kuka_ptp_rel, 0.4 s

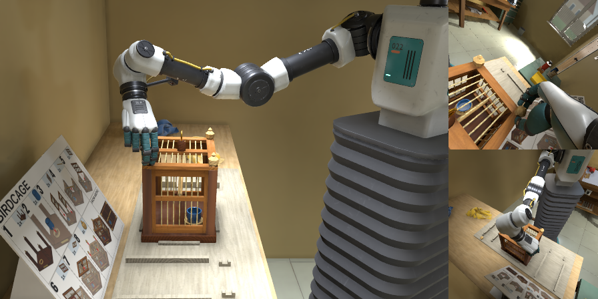R joints 59 17 50 47 -105 -77, 600 -288 244, 0 0 -100, 22 98 0, 22, tips 15 28 124, 24 65 125, 6 65 125, -10 41 66, -21 39 59. Torso joints 446. Base. Camera 1000 589 621, -55 -76 -34, -82 57 5

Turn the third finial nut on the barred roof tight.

PTP_REL {A1 -8.47, A2 1.21, A3 15.35, A4 -0.17, A5 5.21, A6 19.01}
GRIP(1.6)
SET_thumb({thumb_x 3.4, thumb_y 26.6, thumb_z -10.2})
SET_index({index_x -2.4, index_y -12.8, index_z -4.8})
SET_middle({middle_x 0.0, middle_y -12.0, middle_z -5.7})
SET_ring({ring_x 0.1, ring_y -0.3, ring_z -2.9})
SET_little({little_x 0.4, little_y 0.1, little_z -1.9})
